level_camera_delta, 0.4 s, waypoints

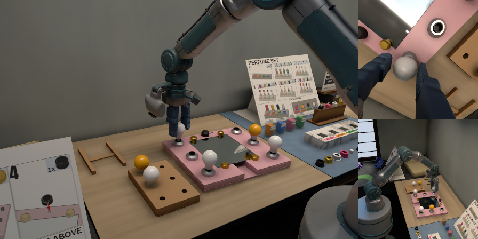R -2 429 894, -1 100 0, -62 -1 -79, 54. Base. Camera 514, 1 39 92, 100 -4 0

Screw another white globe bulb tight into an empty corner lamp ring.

R523500496500386500500 B500500500
